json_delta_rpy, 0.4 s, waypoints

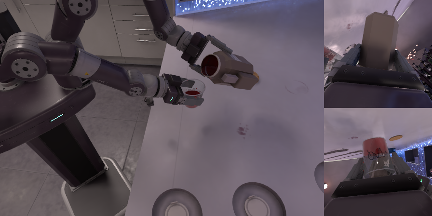R 316 494 136, 32 82 -47, -93 37 1, 77. L 323 594 212, 88 35 -34, 11 53 84, 92. Camera 693 122 683, -55 34 -76, 59 81 -6

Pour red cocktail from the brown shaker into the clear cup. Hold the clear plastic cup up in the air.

{"right": {"position": {"x": 24.4, "y": -3.1, "z": -15.2}, "rotation": {"roll": 0.1, "pitch": 0.1, "yaw": -1.7}, "grip": 0.77}, "left": {"position": {"x": 0.0, "y": 41.2, "z": -6.1}, "rotation": {"roll": -14.5, "pitch": 2.5, "yaw": 7.3}, "grip": 0.87}}
